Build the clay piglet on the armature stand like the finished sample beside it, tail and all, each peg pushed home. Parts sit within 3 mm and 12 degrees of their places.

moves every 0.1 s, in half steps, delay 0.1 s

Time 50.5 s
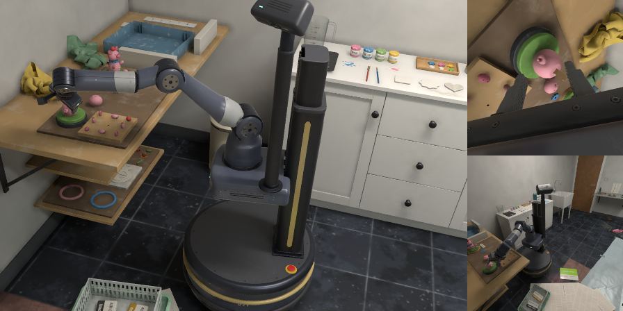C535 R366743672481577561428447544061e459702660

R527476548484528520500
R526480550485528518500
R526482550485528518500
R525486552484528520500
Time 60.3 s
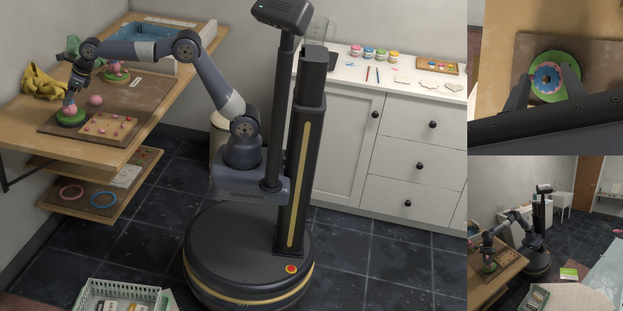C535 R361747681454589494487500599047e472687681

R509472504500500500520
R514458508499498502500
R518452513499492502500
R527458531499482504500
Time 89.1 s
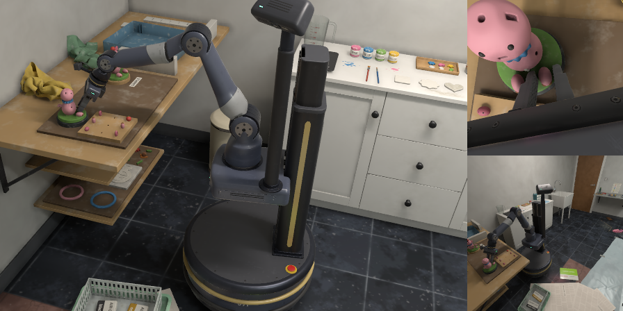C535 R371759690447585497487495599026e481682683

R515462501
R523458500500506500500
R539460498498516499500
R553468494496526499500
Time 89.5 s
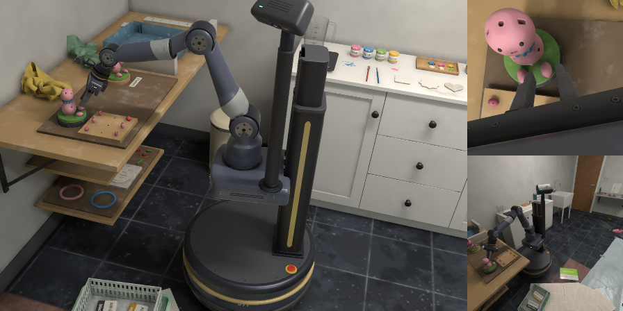C535 R374752690447585500491495599031e485679683

R562478493494530498500
R562490493495532496500
R555508495495532496500
R544522495497530497500
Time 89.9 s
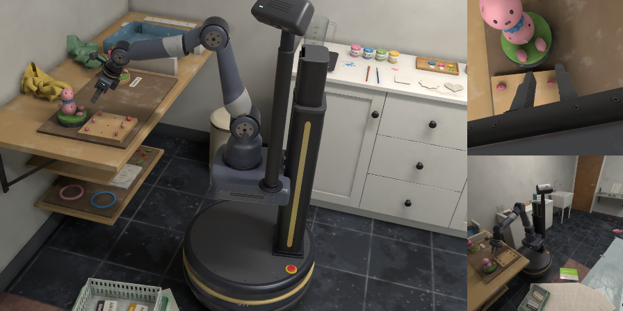C535 R389749688450586510517499599031e498674679

R523532500498518499500
R504536501498506499500
R497524501
hold
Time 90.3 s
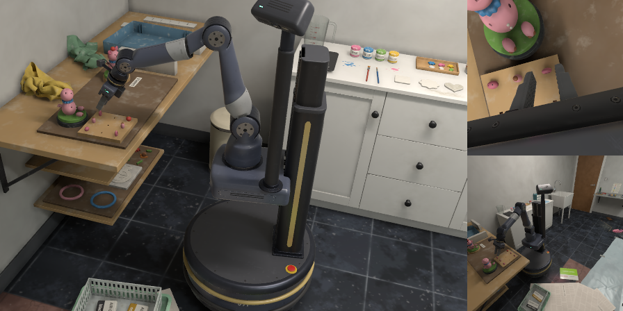C535 R391755688452587513525500597031e497674679

R502498501
hold
R502502501
R497514501500502500500
R495524502500502500496
R493528502
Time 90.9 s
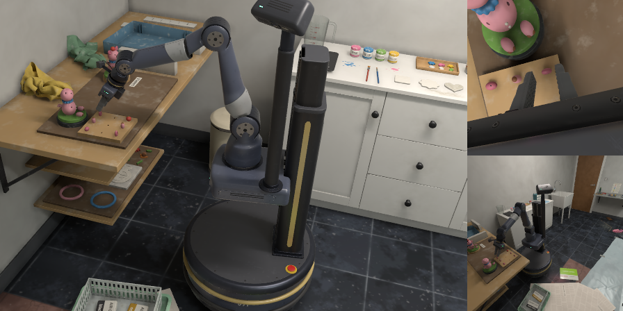C535 R391757688452587513526500597031e496674679

R494526504
R497522503500500500497
R497516501
hold
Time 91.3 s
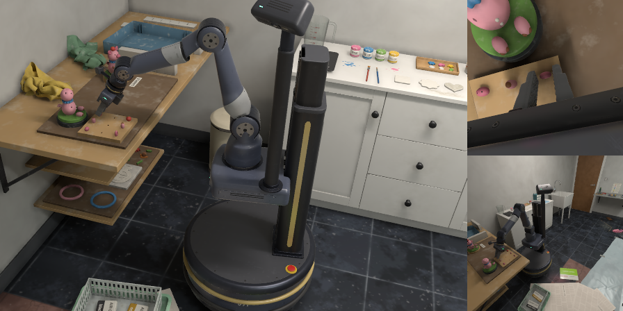C535 R389763689452587513526500597024e493675679

hold
hold
hold
R501498503500500500496
hold
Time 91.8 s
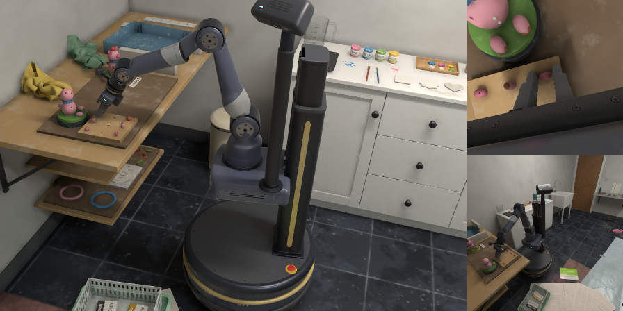C535 R389763689452587513526500597024e492676679

hold
R500500500500500500496
hold
R502500501500500500496
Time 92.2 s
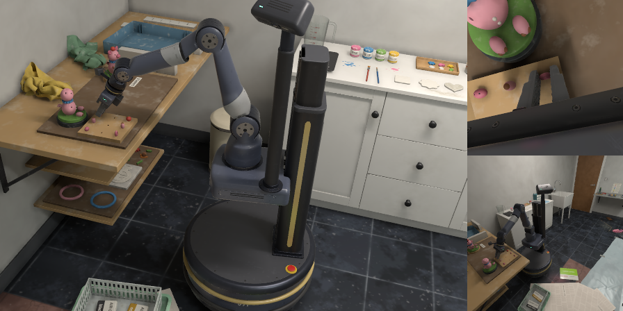C535 R389763689452587513526499597017e492676679

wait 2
R502498501
R502486501
R500470500499498502500
R497456501497498501500
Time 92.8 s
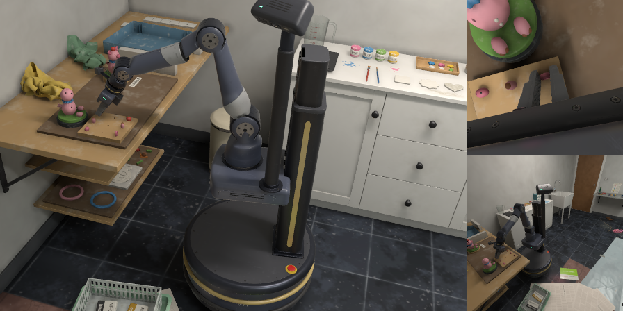C535 R389761689452587513525500597017e493675679

R490446505494496500500
R477438511483492500500
R466434517474488501500
R459436519470484501500
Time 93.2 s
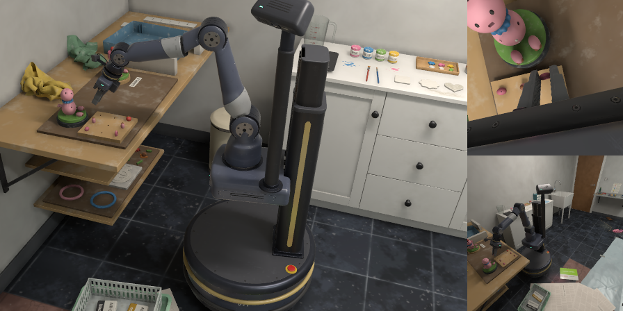C535 R384747691452587500520511597017e493675682

R454442519469484503500
R452450518466484504500
R452454518466484504500
R454458519467484503500
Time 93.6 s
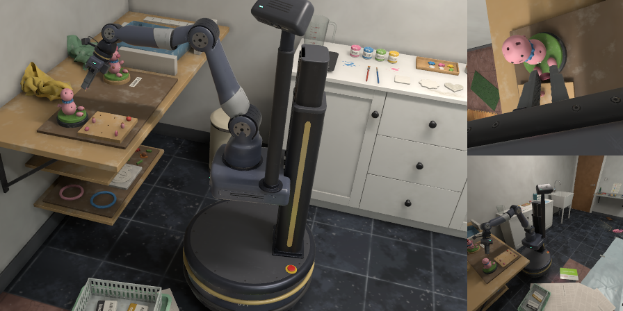C535 R375737694451584476509532594017e486679687

R456462515467484503500
R455466511467484503500
R457474505467484503500
R464492493470486501500
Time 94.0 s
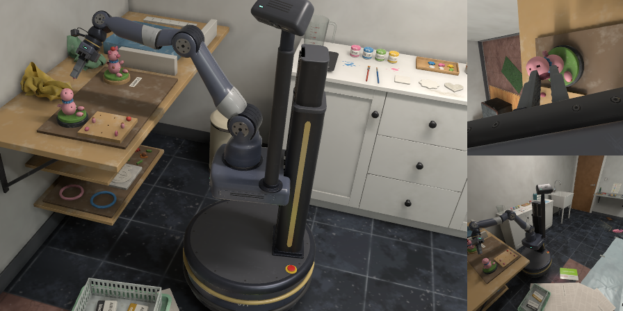C535 R364729697455572447496557582017e469693699

R475510480476488502500
R488518476487494501500
R499520480
R502512488
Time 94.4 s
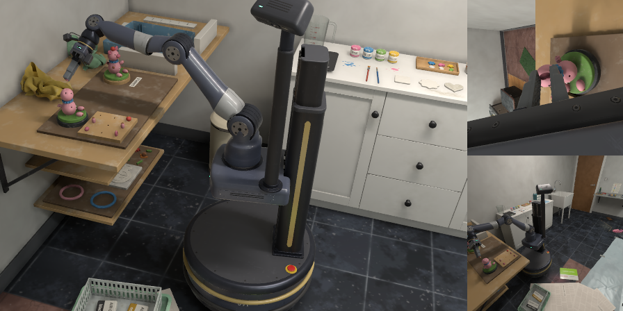C535 R360731693458565437491566575017e463699702

hold
R503500499500500500500
hold
hold
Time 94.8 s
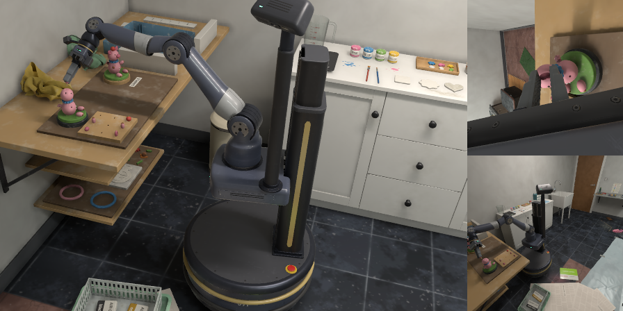C535 R360733692458565437491566575017e464698701

hold
hold
R504496501
R504496500
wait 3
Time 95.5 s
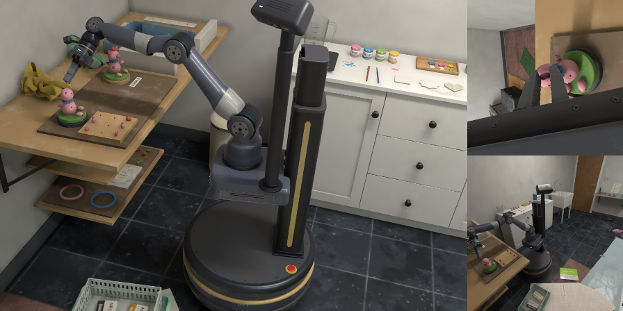C535 R360732692458565437491566575017e464698701

R502502494503504499500
R504508491504506500500
R504510489504504500500
R504510489
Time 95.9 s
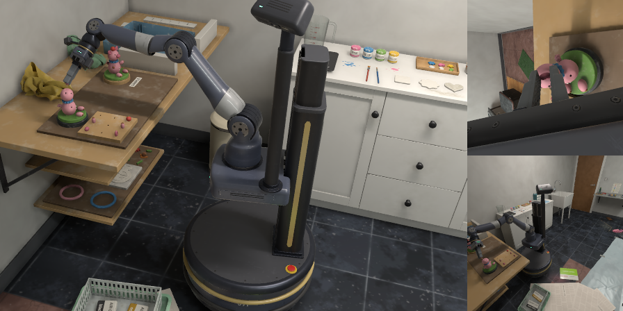C535 R361734690457567440493564576017e466696699

hold
R503500499
hold
hold
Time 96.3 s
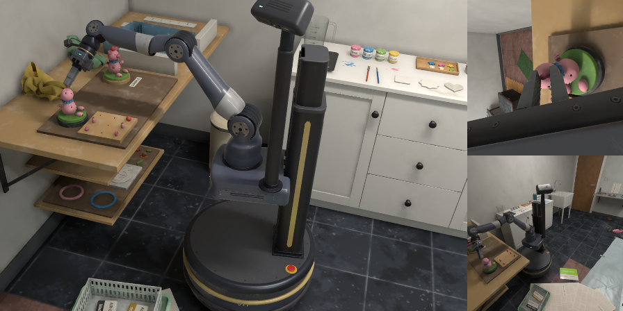C535 R361735690457567440494564577017e466695698

R503502497
R502506494500502500500
R502506494
R502504494
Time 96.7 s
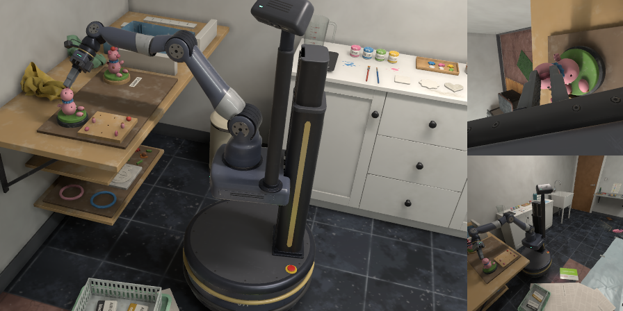C535 R361736689456567440494564577017e466695698

hold
R503500499500500500510
R503500499500500500508
hold
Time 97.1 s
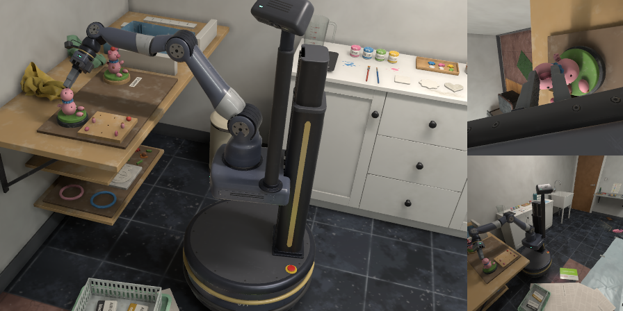C535 R361737689456567441494564577025e467694698

hold
hold
hold
R505488508
R508476518500500500503
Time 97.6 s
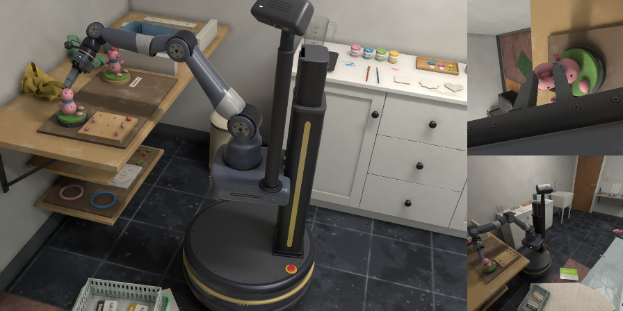C535 R361736689456567441494564577025e467694698

R518466526506502502500
R529466526512504502500
R543478505521506506500
R551500485531508508500
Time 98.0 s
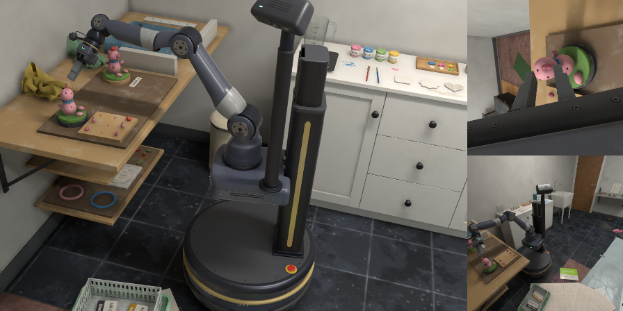C535 R365730694454570446495559581028e470691698

R556512470536510507500
R558522466536510507500
R555528463536510507500
R553532460536510507500
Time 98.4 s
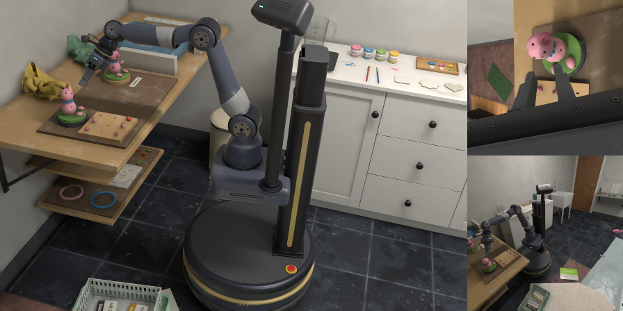C535 R379735686445579473499532595028e492676685

R552538460536512507500
R549544461536512507500
R537554463532510506500
R523562472526508505500
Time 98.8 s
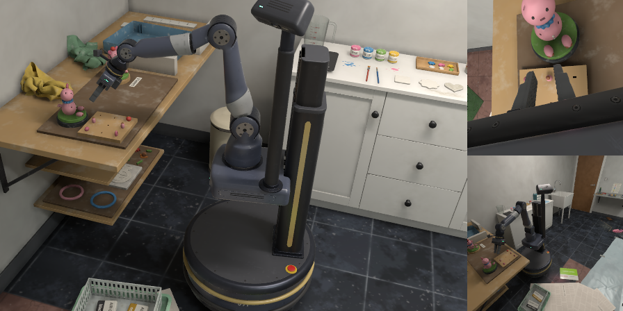C535 R388745677440580498506507600028e503672678

R508558484516504504500
R496546494
R493526502
hold
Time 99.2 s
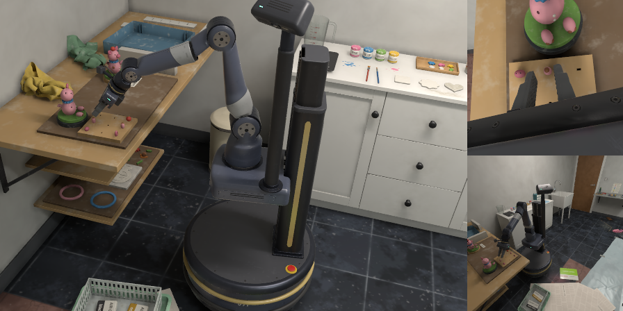C535 R388755675439579505508500600028e500673677

R501500503
hold
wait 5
R495512502
R490526503500500500496
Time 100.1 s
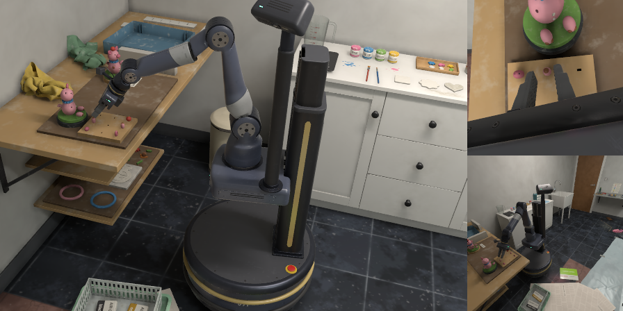C535 R388755675439579505508500600028e500673677

R489530502
R491528501
R495522502500500500496
R497514501
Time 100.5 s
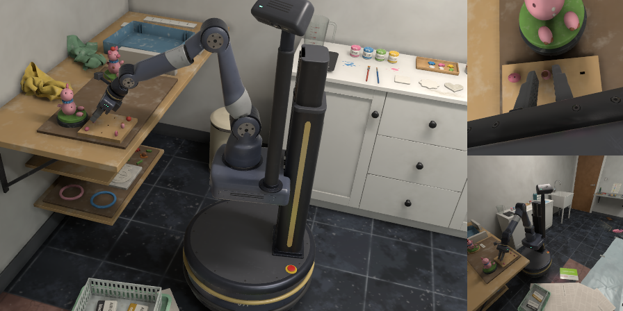C535 R386762675439579505508500600020e495675676

R499506502
hold
hold
hold
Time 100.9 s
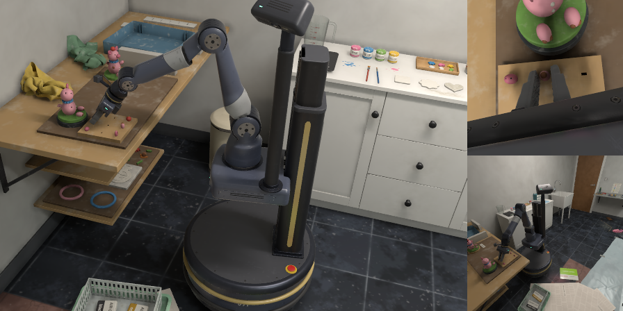C535 R385763675439579505508500600020e494675676

R500500500
R501500498500500500496
hold
R502498501500500500496
hold
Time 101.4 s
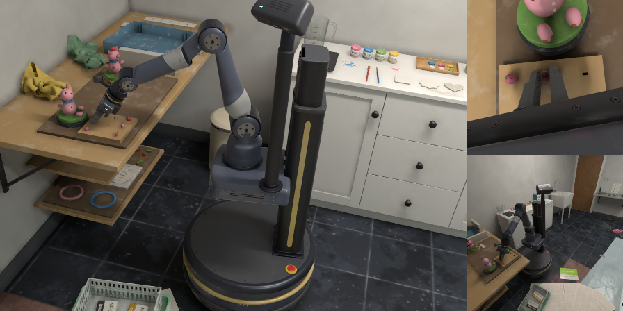C535 R385763675439579505508500600014e494675676

R502498501500500500496
hold
R500496500
R500486500
R502472501
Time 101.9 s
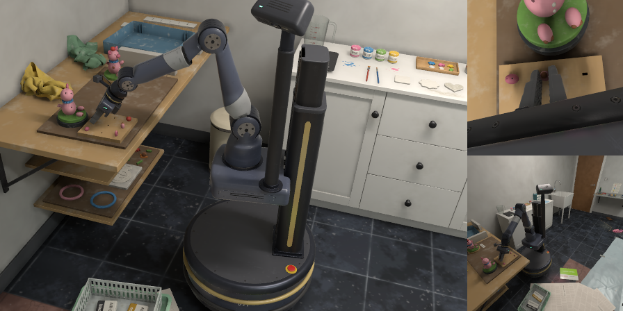C535 R385763675439579505508500600013e494675676

R500460506494506500500
R496454511488512498500
R494464517482518496500
R493474519476522495500
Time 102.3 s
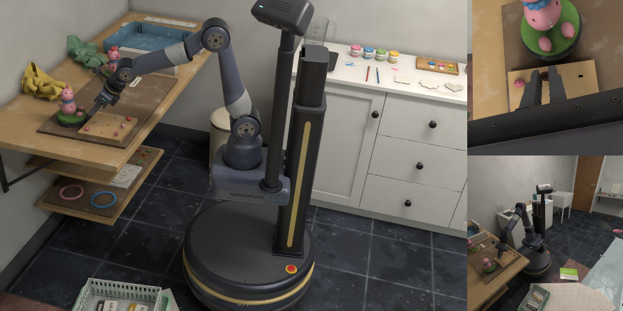C535 R385754676440580504514506599013e497674677

R492480521474526496500
R493484523474526496500
R493488523474526495500
R491488524474526495500
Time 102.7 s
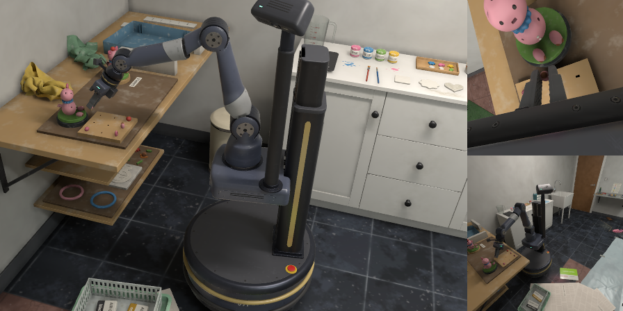C535 R383750682444583499536526590013e495675679

R492490522474526496500
R492492522474524496500
R492494522474524496500
R492494522474526495500
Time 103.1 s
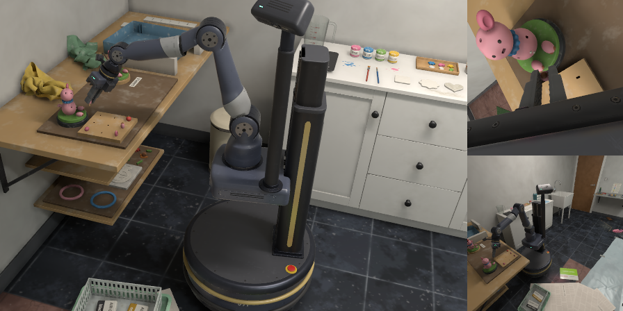C535 R381749686446584492553541575013e492676682

R492492522474526495500
R492494522474526496500
R492496522474526496500
R492494522474524496500
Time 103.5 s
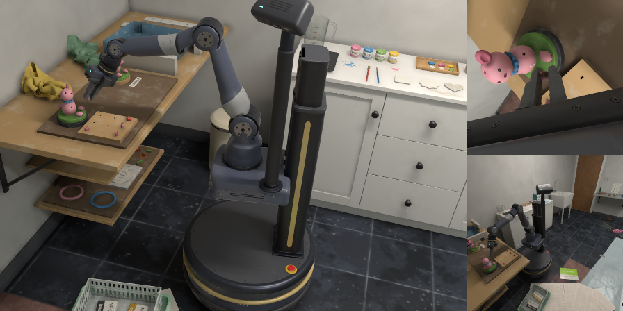C535 R378748691446583486567552553013e490677685

R492496522474524495500
R490496520474526495500
R491498518474526495500
R489498517474526496500
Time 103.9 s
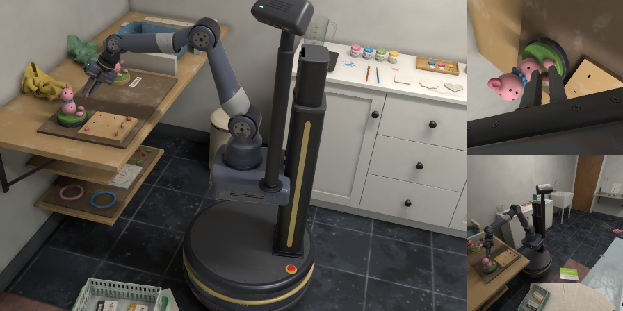C535 R376747695447582480577557528013e487679688

R489498517474524496500
R490498515474524496500
R489500513474526495500
R486502508474526495500
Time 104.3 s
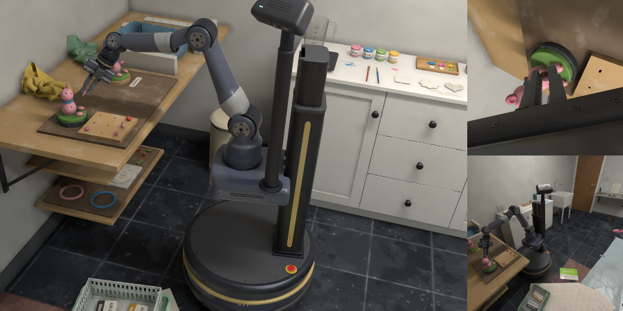C535 R374747699445580475582558504013e485680690

R481504499476524495500
R478508490480520497500
R481512482487512500500
R486510480
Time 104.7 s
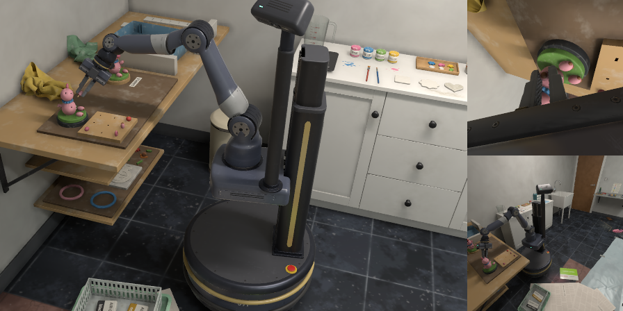C535 R369749698443577471582554481013e481682692

R495506485
hold
hold
hold
R496500494502496501500
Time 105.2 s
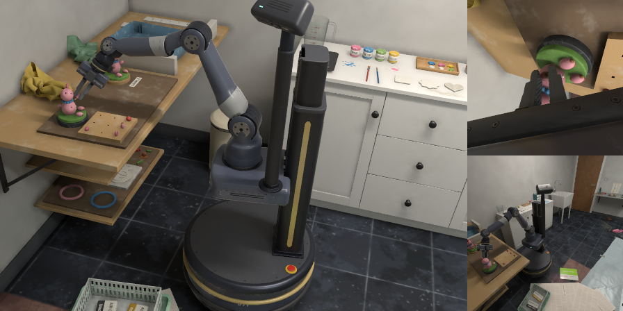C535 R368750695443576471582554480013e480683691

R489502489504494501500
R490506488502496501500
R494504487
R497502490
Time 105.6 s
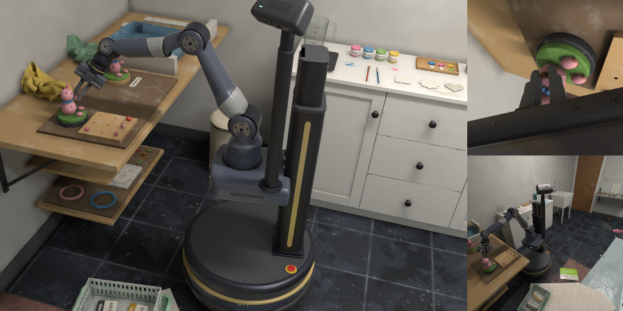C535 R366751693443577470582554483013e478684690

hold
hold
hold
R501500496
R500502494499502502500
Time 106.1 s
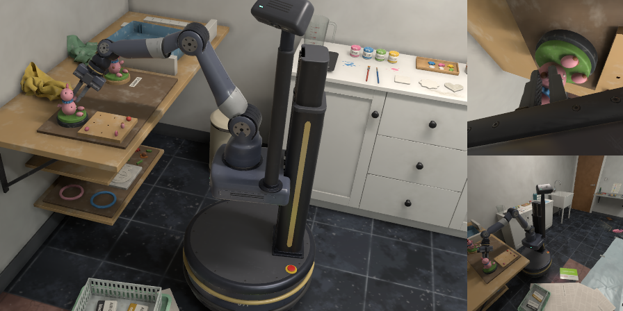C535 R365751692443577470582554483013e478684690

R499502491
R500500494
hold
R501498498500500500510
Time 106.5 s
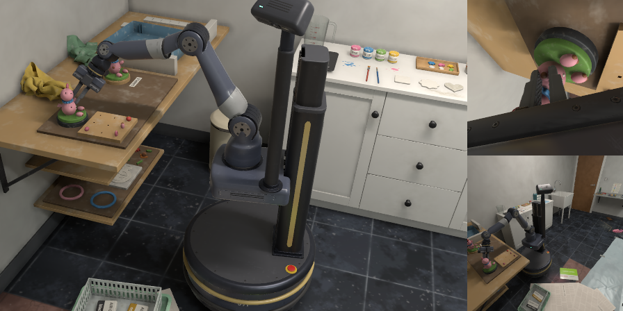C535 R365752691442576471582555482013e478684690

R501498498500500500508
hold
hold
hold
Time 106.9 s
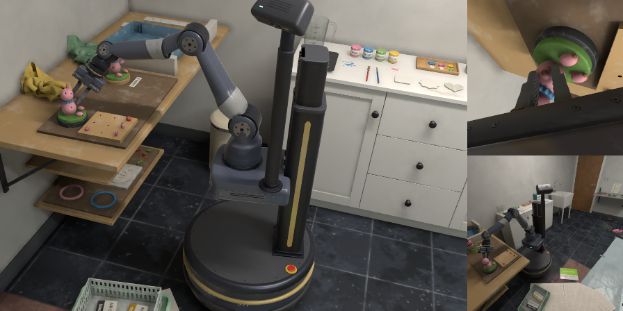C535 R365752690442576471582555482021e478684689

hold
hold
hold
hold
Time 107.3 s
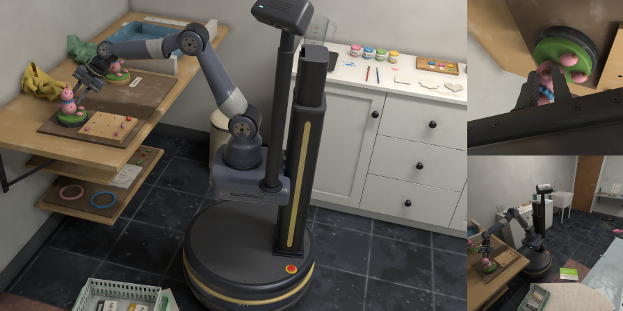C535 R365752690442576471582555482021e478684689

hold
R509490510
R519482518500498500510
R529472519502496501500
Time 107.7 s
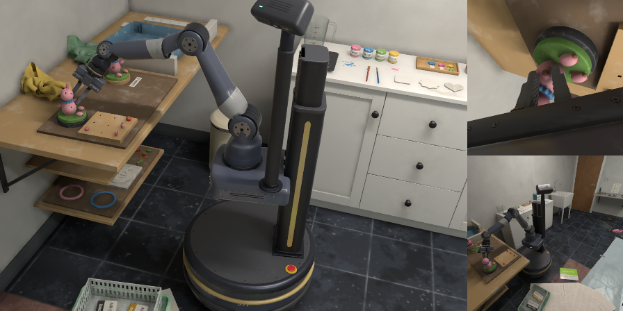C535 R366751692442576471582555482021e479683690

R537470514508492501500
R544474502517484500500
R547480490523478500500
R544486478525476501500
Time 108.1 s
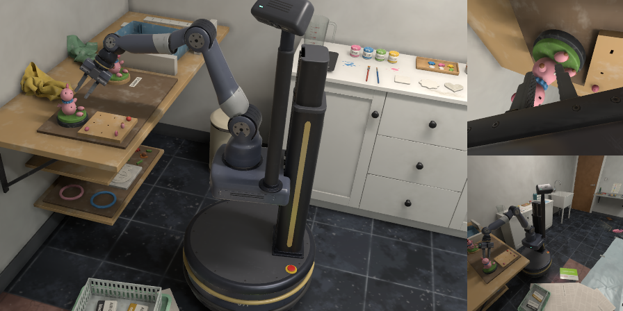C535 R374745693445579472583556495031e487679688

R543488471525474501500
R542492469526474499500
R542494469526474499500
R541494466525474501500
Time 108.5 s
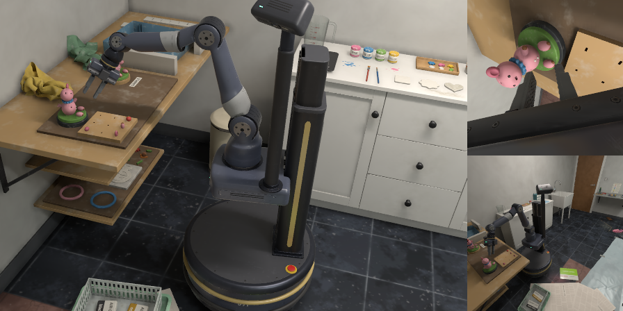C535 R383743687449583478581555522031e494675684

R539494465525474501500
R537498465526474499500
R537500465526474499500
R537498465525474501500
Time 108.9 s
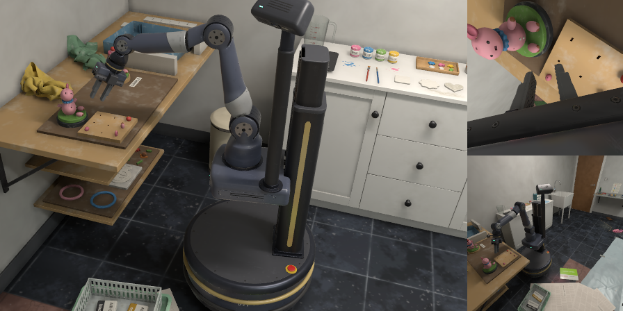C535 R391743680452587484575549544031e500673681

R537498465525474501500
R537500465525476501500
R537502463525476501500
R536502462525474501500
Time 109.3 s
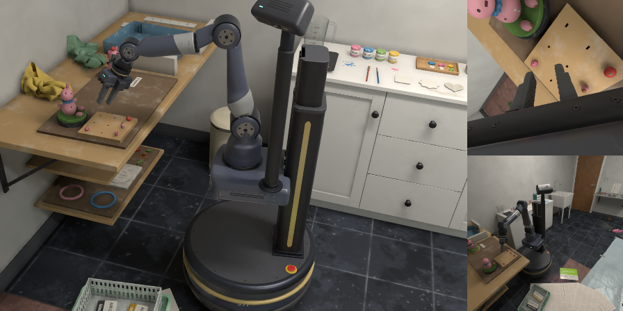C535 R398743672454589493564539567031e507671678

R535504464526474499500
R534504466526474499500
R532508465525474501500
R530510464525474501500
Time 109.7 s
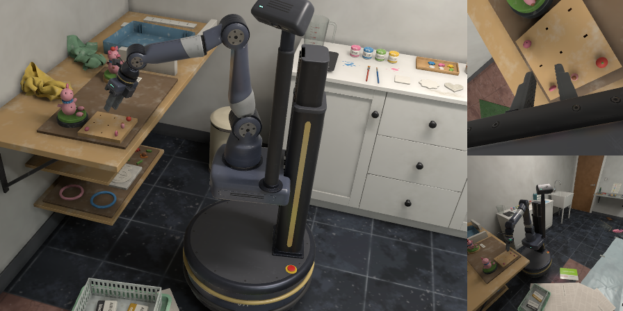C535 R406744664455589502548523584031e513670676

R530514466525474501500
R526524469525476501500
R521532474523478500500
R508540484513486499500
